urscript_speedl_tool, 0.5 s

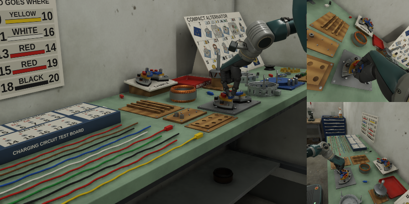R 256 310 1233, 0 100 -1, -59 1 81, 2, tips 15 35 124, 16 58 125, 6 45 63, -10 43 56, -22 42 51. Base. Camera 368, -1 27 96, 100 4 0

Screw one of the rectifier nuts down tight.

speedl(in_tool([0.000, -0.002, -0.001, 0.00, 0.01, 1.18]), a=5)
rq_move(255)
set_thumb([-0.001, -0.004, 0.002])
set_index([0.000, 0.004, 0.002])
set_middle([0.000, 0.000, 0.000])
set_ring([0.000, 0.000, 0.000])
set_little([0.000, 0.000, 0.000])
set_base([0.000, 0.000, 0.000])
